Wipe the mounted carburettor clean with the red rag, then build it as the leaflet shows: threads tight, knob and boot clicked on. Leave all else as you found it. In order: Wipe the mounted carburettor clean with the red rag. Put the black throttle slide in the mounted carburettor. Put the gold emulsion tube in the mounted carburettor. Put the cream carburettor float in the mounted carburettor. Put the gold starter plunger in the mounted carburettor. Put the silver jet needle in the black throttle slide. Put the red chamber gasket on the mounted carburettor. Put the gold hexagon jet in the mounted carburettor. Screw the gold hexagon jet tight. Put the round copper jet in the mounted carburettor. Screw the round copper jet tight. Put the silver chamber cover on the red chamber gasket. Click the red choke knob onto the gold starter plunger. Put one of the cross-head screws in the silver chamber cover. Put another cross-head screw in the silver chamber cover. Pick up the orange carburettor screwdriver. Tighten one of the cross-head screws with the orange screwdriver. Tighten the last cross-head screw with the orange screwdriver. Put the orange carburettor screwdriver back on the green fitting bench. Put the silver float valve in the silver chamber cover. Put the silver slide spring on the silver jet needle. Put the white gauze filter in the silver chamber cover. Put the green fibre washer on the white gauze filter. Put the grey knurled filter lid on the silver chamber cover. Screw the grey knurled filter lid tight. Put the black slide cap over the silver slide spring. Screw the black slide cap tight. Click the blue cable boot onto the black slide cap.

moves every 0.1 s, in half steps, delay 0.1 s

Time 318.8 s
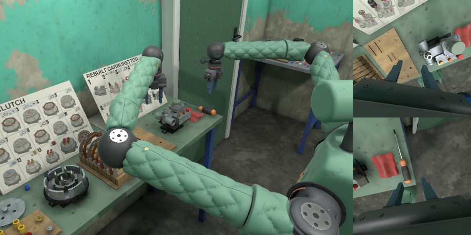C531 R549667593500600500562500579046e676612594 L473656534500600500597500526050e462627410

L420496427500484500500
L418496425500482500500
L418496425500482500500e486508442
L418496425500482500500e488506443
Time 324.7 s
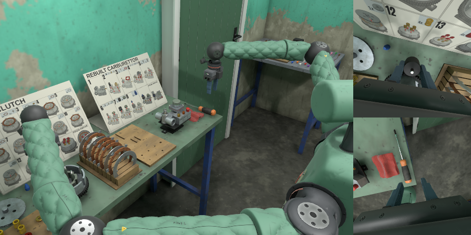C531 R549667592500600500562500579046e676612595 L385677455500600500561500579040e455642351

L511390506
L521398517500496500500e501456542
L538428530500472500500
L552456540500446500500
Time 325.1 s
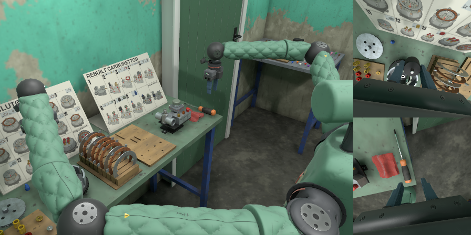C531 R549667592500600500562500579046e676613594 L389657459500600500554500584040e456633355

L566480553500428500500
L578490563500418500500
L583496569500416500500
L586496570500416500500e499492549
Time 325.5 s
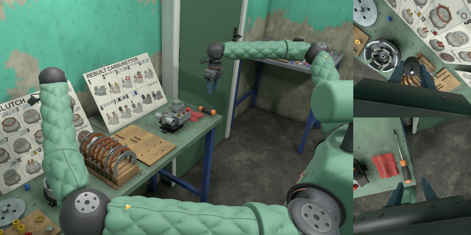C531 R549667593500600500562500579046e676613594 L405654473499600500498500600040e456631360

L586496570502418500500e499488551
L587494570502416500500e500490555
L586494570502416500500e501492561
L586496570502416498500e503490562
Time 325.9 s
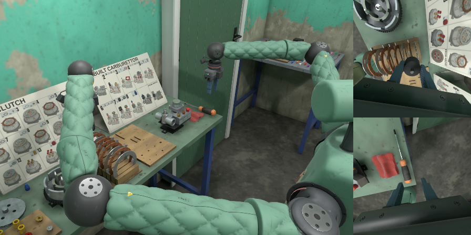C531 R549667593500600500562500579046e676613595 L424654489499600500440500580040e456627369

L585496568500418498500
L587494570500416500500
L587494570500416500500
L585494568502416500500
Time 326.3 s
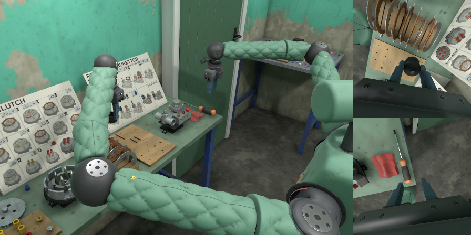C531 R549667593500600500562500579046e676613595 L442653504500600499405500531040e457623381

L586496570502416500500e513482575
L585496568500416500500e518476576
L585494566500418500500
L585494568502418500500
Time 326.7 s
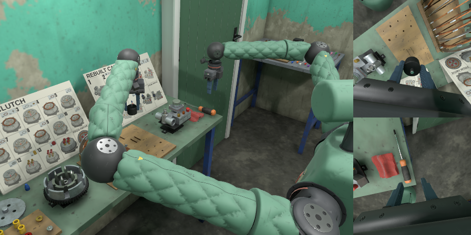C531 R549667593500600500562500579046e676612595 L461653520500600499405500468040e461617395

L583494569502418500500
L583496567500418500500
L578496561500414500500
L571498557502414500500e533476571
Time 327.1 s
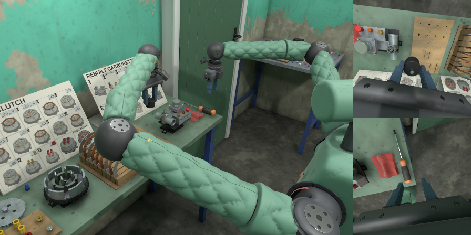C531 R549667593500600500562500579046e676612594 L478653536500600499441499419040e467612410

L562508550502432500500
L552522540500456500500
L535542524500476500500
L514548510
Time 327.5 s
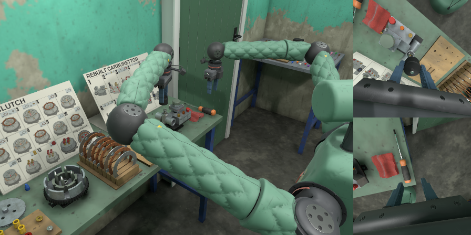C531 R549667593500600500562500579046e676612594 L489658545500600500475499403040e471610419

L504530501
hold
L504496497
L504496497
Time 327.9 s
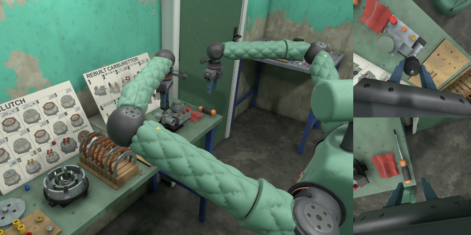C531 R549667593500600500562500579046e676612594 L490662546500600500475500403040e470612420

hold
hold
L497498494
hold
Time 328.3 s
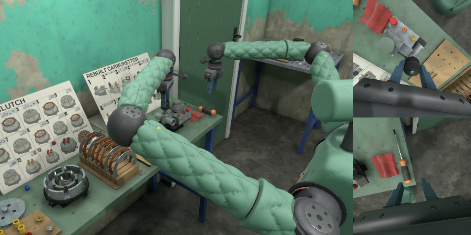C531 R549667593500600500562500579046e676612594 L490662545500600500475500403040e470612420

L499496496
hold
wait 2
L499500496
L499504496
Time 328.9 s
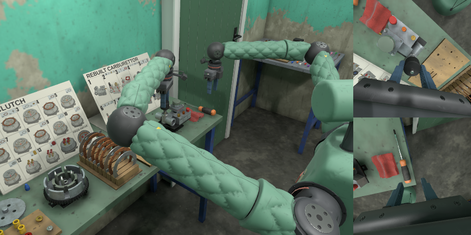C531 R549667593500600500562500579046e676612594 L490662545500600500475500403040e470612420

L501508496
L502508498
L502508498
L502508498
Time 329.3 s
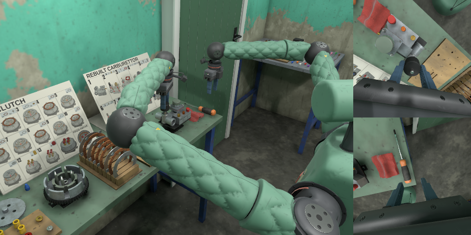C531 R549667593500600500562500579046e676612594 L489664545500600500475500403040e470613420

L499508496
L499508496
L502508498
L502508498
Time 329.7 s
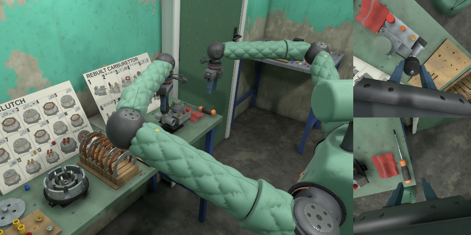C531 R549667593500600500562500579046e676612594 L489667545500600500475500403040e469614420

L500508498
L499508496
L501508496
L501508496
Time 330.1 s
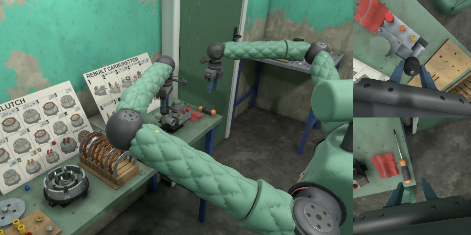C531 R549667593500600500562500579046e676612594 L489669545500600500475500403040e469615420

hold
L500500498
L499496496
hold
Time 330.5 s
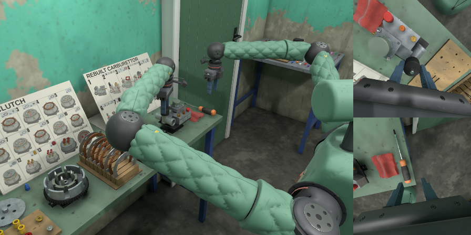C531 R549667593500600500562500579046e676612594 L490670545500600500475500403040e469616420

hold
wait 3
L499496496500522500500
L499498496500550500500
L499498496500580500500
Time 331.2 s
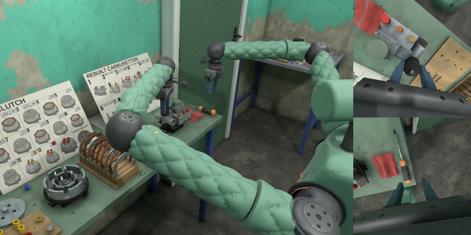C531 R549667593500600500562500579046e676612594 L490670545500600500458500409040e468617420

L499498496500600500500
L499498496500610500500
L499498496500614500500
L499498496500612500500e498526514
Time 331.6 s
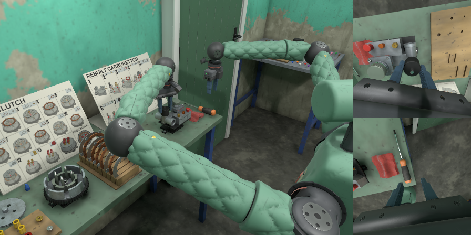C531 R549667593500600500562500579046e676612594 L490670545500600500406500466040e467623420

L500498498500612500500
L500498498500612500500
L500498498500612500500
L500498498500612500500
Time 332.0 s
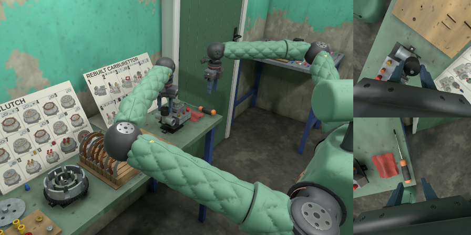C531 R549667593500600500562500579046e676612594 L490670545500600500412500547040e466627421

L500498498500614500500
L500498498500614500500e500524512
L500498498500612500500
L499498496500608500500
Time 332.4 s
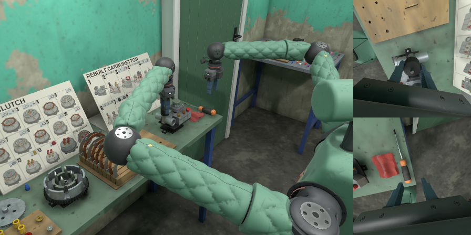C531 R549667593500600500562500579046e676612594 L490670545500600500477500597040e465631421

L501498496500608500500
L501498496498608500500
L501498496500610500500e503518516
L501498496500606500500
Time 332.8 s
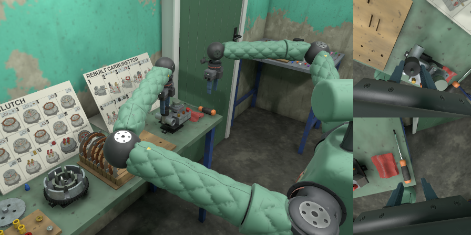C531 R549667593500600500562500579046e676612594 L490670545500600501555499583040e465634422

L501498496498606502500
L501498496500606500500
L501498496500608500500
L501498496500578502500
